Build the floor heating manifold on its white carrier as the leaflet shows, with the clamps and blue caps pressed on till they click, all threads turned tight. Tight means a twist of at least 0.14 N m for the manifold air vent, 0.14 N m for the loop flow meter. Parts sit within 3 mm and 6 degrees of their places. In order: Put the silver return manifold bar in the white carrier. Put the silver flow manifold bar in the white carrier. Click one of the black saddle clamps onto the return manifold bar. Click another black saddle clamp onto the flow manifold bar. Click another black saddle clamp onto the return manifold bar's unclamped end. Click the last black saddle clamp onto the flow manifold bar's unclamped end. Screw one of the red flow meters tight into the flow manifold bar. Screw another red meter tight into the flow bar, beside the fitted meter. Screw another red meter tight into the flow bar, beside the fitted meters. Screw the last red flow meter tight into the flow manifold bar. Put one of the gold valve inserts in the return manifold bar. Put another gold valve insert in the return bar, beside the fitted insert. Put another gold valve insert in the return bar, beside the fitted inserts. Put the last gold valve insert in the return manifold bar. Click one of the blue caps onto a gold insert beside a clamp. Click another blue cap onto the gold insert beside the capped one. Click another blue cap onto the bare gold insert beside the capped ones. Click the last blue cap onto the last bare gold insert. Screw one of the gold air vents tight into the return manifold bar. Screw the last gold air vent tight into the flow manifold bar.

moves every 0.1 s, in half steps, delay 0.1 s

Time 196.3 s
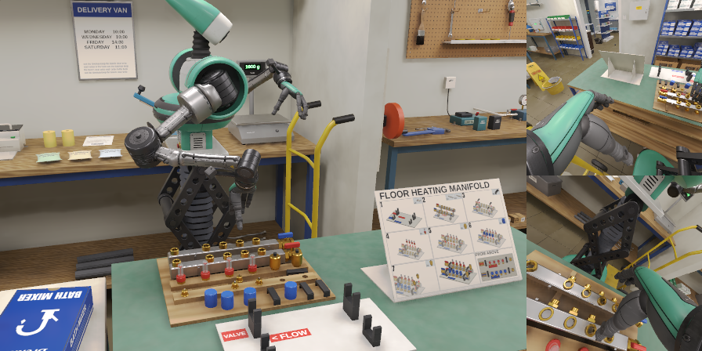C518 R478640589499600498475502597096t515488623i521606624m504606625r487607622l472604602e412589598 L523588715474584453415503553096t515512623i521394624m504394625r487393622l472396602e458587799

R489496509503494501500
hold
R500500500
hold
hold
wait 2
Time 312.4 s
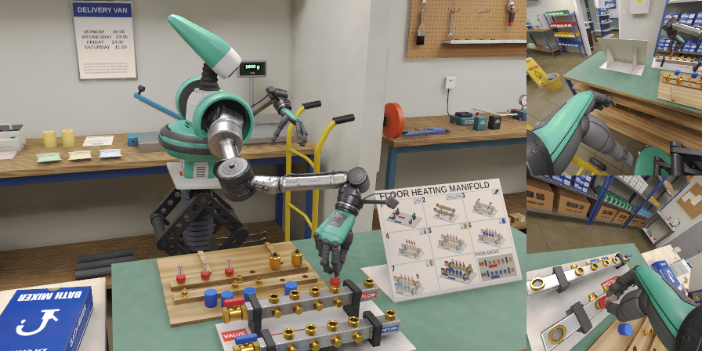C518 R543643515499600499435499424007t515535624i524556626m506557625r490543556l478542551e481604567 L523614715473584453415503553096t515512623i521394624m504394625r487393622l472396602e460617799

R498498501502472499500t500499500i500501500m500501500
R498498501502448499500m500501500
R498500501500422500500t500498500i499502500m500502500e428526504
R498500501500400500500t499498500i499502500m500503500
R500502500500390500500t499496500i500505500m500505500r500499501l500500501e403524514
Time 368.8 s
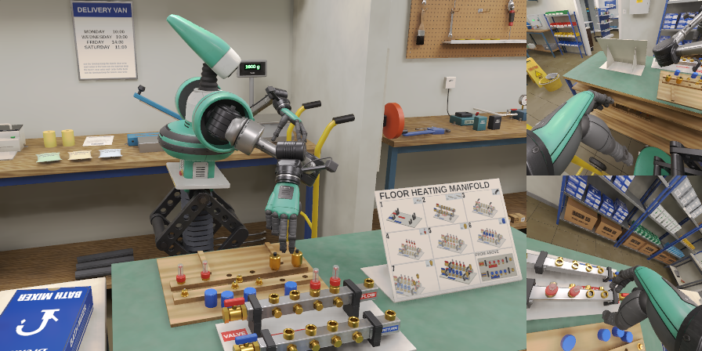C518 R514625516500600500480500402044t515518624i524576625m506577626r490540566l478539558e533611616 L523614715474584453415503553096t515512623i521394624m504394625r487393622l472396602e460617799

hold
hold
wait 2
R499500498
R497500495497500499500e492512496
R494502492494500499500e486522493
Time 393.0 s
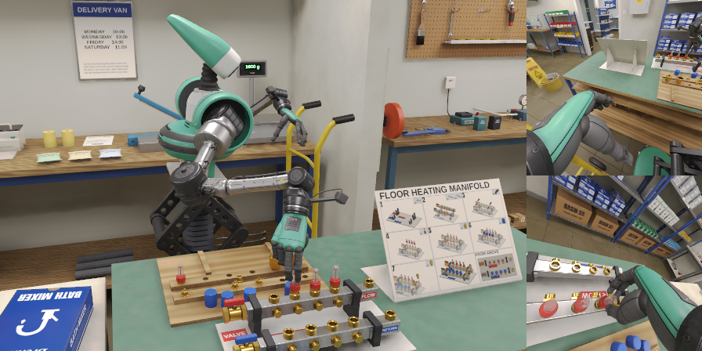C518 R518642507499600500494500400020t514529624i525564626m506564625r490541559l478540552e445614574 L523614715474584453415503553096t515512623i521394624m504394625r487393622l472396602e460617799

R499502498500382500500r500500504
R499500498501382497500l500500502
R499500498501382497500r500500502
R499500498501382497500l500500502
R501498497501382497500
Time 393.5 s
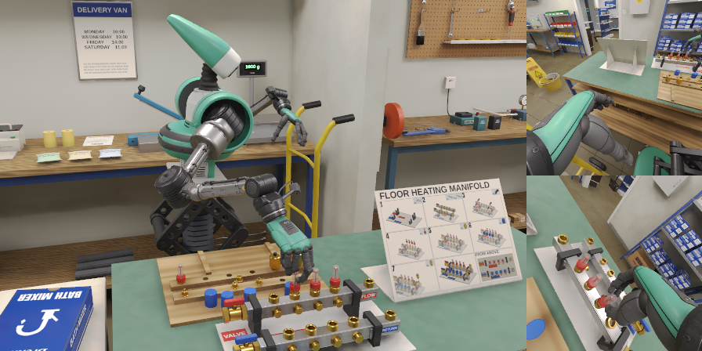C518 R518642507498600499584501445021t514529624i524565626m507565625r490541564l478539557e440612575 L523614715474584453415503553096t515512623i521394624m504394625r487393622l472396602e460617799

R502498499503382498500r500499501l500500502
R503498501503386498500r500499501
R503498501502410499500
R501498502502438499500
R501498502500466500500
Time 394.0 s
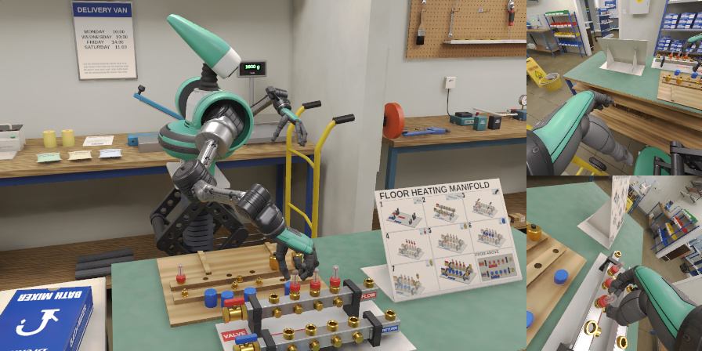C518 R518642507500600499594501534021t514529624i524565626m507565625r490540566l478539559e457603566 L523614715474584453415503553096t515512623i521394624m504394625r487393622l472396602e460617799

R500498500500486500500
hold
hold
R500500500
hold
Rt501502500i500496499m500498500
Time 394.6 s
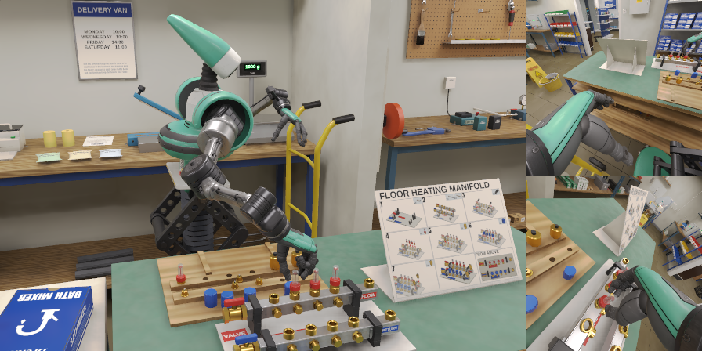C518 R518642507500600499590500544021t514529624i524565626m507565625r490540566l478539559e459602565 L523614715474584453415503553096t515512623i521394624m504394625r487393622l472396602e460617799

Rt501504500i500494499m500496500
R501500502500502500500i500495500m500496500
R501500502500504500500t500503500i500496500m500496500
R500500500500506500500t500503500i500496500m500496500
R500500500500510500500t500503500i500495500m500495500
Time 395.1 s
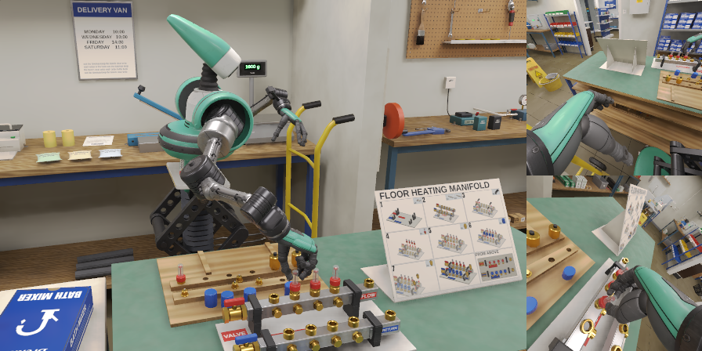C518 R518642507500600499591501541011t515533624i524559625m507559625r490540566l478539559e458603566 L523614715474584453415503553096t515512623i521394624m504394625r487393622l472396602e460617799

R500500500500518500500t500501500i500501500m500495500
R500500500500538500500i500499500m499500500
R497500499500560500500t500505499i499497499m499499499
R498500501499584498500t501509497i499494498m500498498r500500497l501500498
R499500503499602498500t502511497i498493498m500495498e440556547
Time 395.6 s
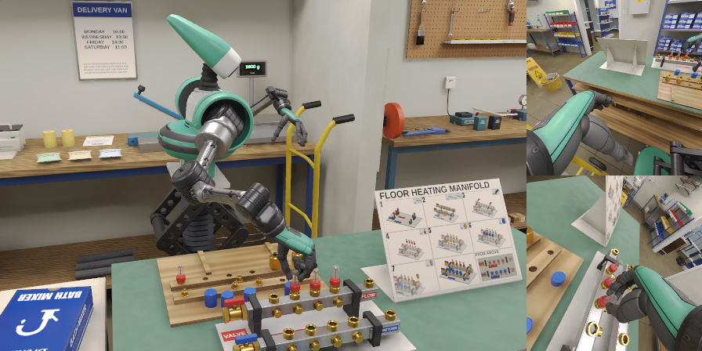C518 R518642507499600499600501509009t514534624i524558626m506557625r490540566l478539559e451607569 L523614715473584453415503553096t515512623i521394624m504394625r487393622l472396602e460617799

R499500503499610498500r500500497l501501497
R501500502500612500500t503510497r500500497e468536535
R501500502500614500500r500500497l501500498
R501500502500614500500t504510497i499493497r500500497l500500498
R501500502500614500500
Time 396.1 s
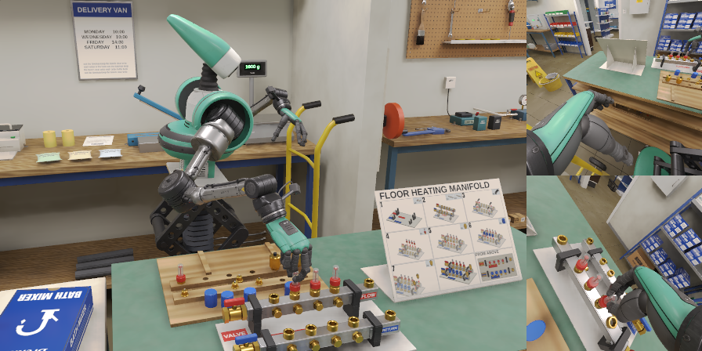C518 R518642507500600499554500416007t514535624i524557626m506557625r491540560l479540555e441618578 L523614715474584453415503553096t515512623i521394624m504394625r487393622l472396602e460617799

R501500502500614500500r500500497l500500498
R503500501500614500500e561488469
R502498499501614502500r500501498l500501498
R502498499501614502500e589478465
R503498501501610502500
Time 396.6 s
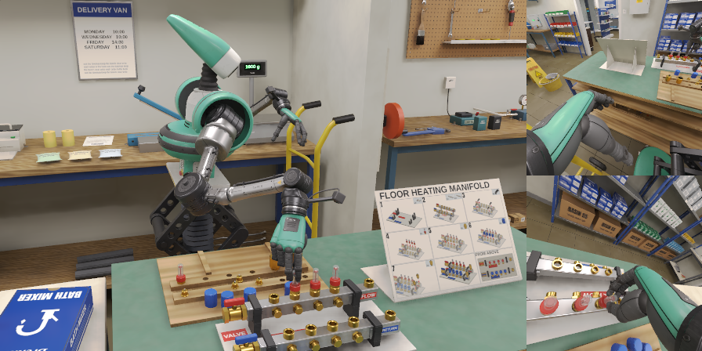C518 R518642507501600499457500410006t514535624i524557625m506556625r491541557l479541552e457617572 L523614715474584453415503553096t515512623i521394624m504394625r487393622l472396602e460617799

R502498499499588503500t505510497r499501499l500501499e563446465
R500498500502562503500e528416460
R497498499502534503500e510432472
Rr500502499l500500499
hold
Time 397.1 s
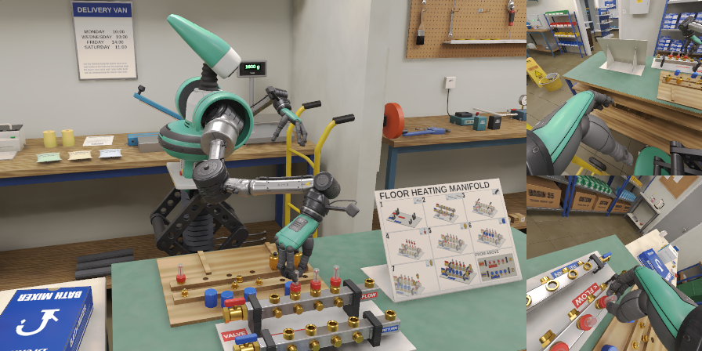C518 R519642507500600499420499440007t514535624i524557625m506556625r490542556l478542551e466605566 L523614715474584453415503553096t515512623i521394624m504394625r487393622l472396602e460617799

hold
R500496500500498500500t503508498i499495499m500497499
R499496498500494500500t501503500i500498500m500499500
R499496498500474500500t500499500i500501500m500501500r500499500
R498498501500450500500t500499500
R498500501500420500500t500499499i500502499m500502499
